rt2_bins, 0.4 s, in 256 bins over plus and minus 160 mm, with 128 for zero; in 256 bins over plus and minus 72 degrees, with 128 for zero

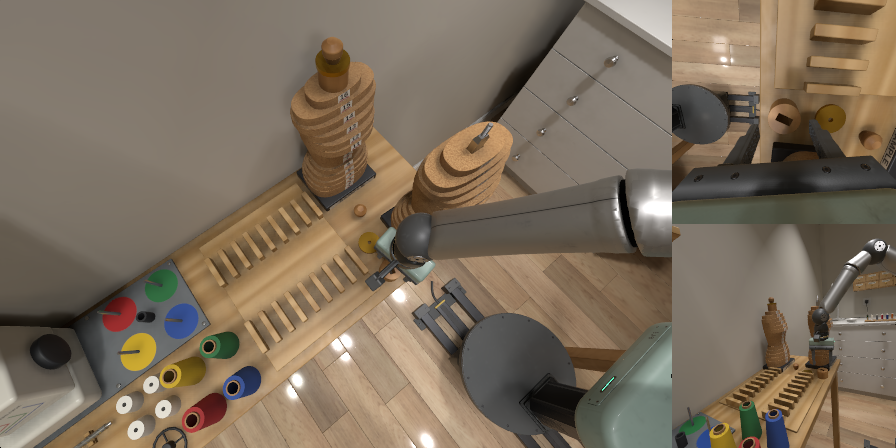R 547 265 67, 2 1 -100, 99 16 2, 66. Base. Camera 505 450 756, 28 -19 -94, -61 -79 -2

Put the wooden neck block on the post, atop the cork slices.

0 129 128 125 127 130 128 102 128 128 128
